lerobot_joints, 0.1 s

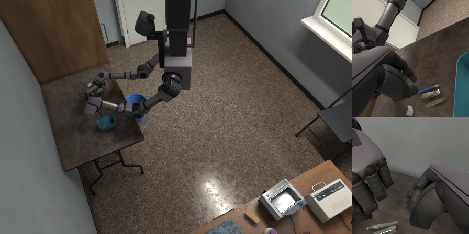R joints 38 -9 53 -136 56 149, 658 69 874, 0 55 -83, 86 43 29, 0, tips 21 44 80, 20 46 124, 5 43 75, -11 40 66, -27 38 60. L joints 39 -1 77 49 -105 -94, 596 114 859, 27 -22 -94, 30 94 -14, 0, tips 15 -36 124, 21 -57 125, 5 -44 75, -11 -40 66, -27 -38 60. Torso joints 396. Base. Camera 4 1376 2505, 0 -58 -81, -100 -1 0
{"right_j1.pos": 38.2, "right_j2.pos": -9.4, "right_j3.pos": 53.3, "right_j4.pos": -135.7, "right_j5.pos": 55.5, "right_j6.pos": 148.7, "right_grip.pos": 0, "right_thumb_x.pos": 20.8, "right_thumb_y.pos": 44.3, "right_thumb_z.pos": 80.5, "right_index_x.pos": 20.3, "right_index_y.pos": 46.4, "right_index_z.pos": 124.3, "right_middle_x.pos": 5.0, "right_middle_y.pos": 43.3, "right_middle_z.pos": 74.6, "right_ring_x.pos": -11.3, "right_ring_y.pos": 39.6, "right_ring_z.pos": 65.9, "right_little_x.pos": -27.1, "right_little_y.pos": 38.1, "right_little_z.pos": 60.2, "left_j1.pos": 38.6, "left_j2.pos": -1.3, "left_j3.pos": 77.4, "left_j4.pos": 49.4, "left_j5.pos": -105.1, "left_j6.pos": -93.8, "left_grip.pos": 0, "left_thumb_x.pos": 14.9, "left_thumb_y.pos": -35.6, "left_thumb_z.pos": 124.4, "left_index_x.pos": 21.3, "left_index_y.pos": -57.1, "left_index_z.pos": 125.4, "left_middle_x.pos": 5.0, "left_middle_y.pos": -43.5, "left_middle_z.pos": 74.7, "left_ring_x.pos": -11.3, "left_ring_y.pos": -39.9, "left_ring_z.pos": 66.3, "left_little_x.pos": -27.0, "left_little_y.pos": -37.5, "left_little_z.pos": 60.0, "t1.pos": 396.0, "forward.pos": 0.0, "left.pos": 0.0, "turn_left.pos": 0.0}

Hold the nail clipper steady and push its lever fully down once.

{"right_j1.pos": 38.2, "right_j2.pos": -9.4, "right_j3.pos": 53.4, "right_j4.pos": -135.9, "right_j5.pos": 55.4, "right_j6.pos": 148.9, "right_grip.pos": 0, "right_thumb_x.pos": 20.7, "right_thumb_y.pos": 44.4, "right_thumb_z.pos": 80.5, "right_index_x.pos": 20.4, "right_index_y.pos": 47.1, "right_index_z.pos": 125.2, "right_middle_x.pos": 5.0, "right_middle_y.pos": 43.6, "right_middle_z.pos": 74.7, "right_ring_x.pos": -11.2, "right_ring_y.pos": 39.6, "right_ring_z.pos": 65.8, "right_little_x.pos": -27.0, "right_little_y.pos": 38.1, "right_little_z.pos": 60.1, "left_j1.pos": 38.5, "left_j2.pos": -1.3, "left_j3.pos": 77.5, "left_j4.pos": 49.6, "left_j5.pos": -105.2, "left_j6.pos": -93.6, "left_grip.pos": 0, "left_thumb_x.pos": 14.8, "left_thumb_y.pos": -35.6, "left_thumb_z.pos": 124.4, "left_index_x.pos": 21.2, "left_index_y.pos": -57.2, "left_index_z.pos": 125.5, "left_middle_x.pos": 5.0, "left_middle_y.pos": -43.6, "left_middle_z.pos": 74.8, "left_ring_x.pos": -11.3, "left_ring_y.pos": -39.9, "left_ring_z.pos": 66.4, "left_little_x.pos": -27.0, "left_little_y.pos": -37.5, "left_little_z.pos": 60.0, "t1.pos": 396.0, "forward.pos": 0.0, "left.pos": 0.0, "turn_left.pos": 0.0}
